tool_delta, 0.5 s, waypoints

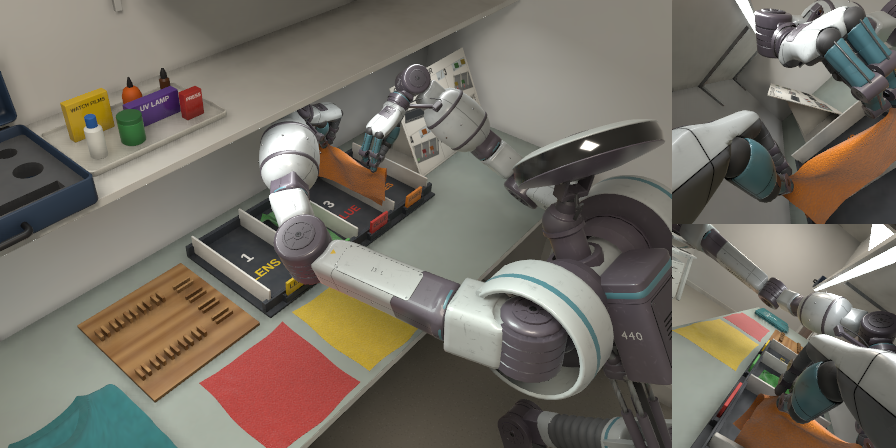R 128 950 1439, -20 96 -22, -64 -29 -71, 0, tips 21 53 152, 30 69 155, 6 59 151. L -1 948 1556, 5 94 35, -64 30 -71, 0, tips 19 -43 154, 26 -61 154, 5 -59 154. Base. Camera 1131, 1 63 78, 100 -2 0

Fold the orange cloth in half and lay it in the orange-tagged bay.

R493511520508500500500t504521491i499482493m500498499 L495517512500500500501t505468488i503518493m501508496 B500500500
